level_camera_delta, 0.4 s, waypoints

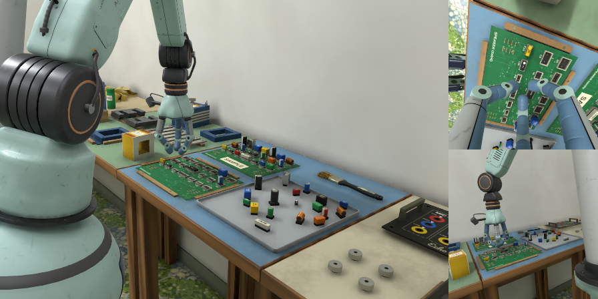R -119 344 1038, 0 100 1, 88 0 47, 19, tips 0 -17 146, 15 8 146, -15 8 146. Base. Camera 411, 1 31 95, 100 -3 0

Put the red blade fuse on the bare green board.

R561496469499558501499t500500500i500500500m501500500 B500500500
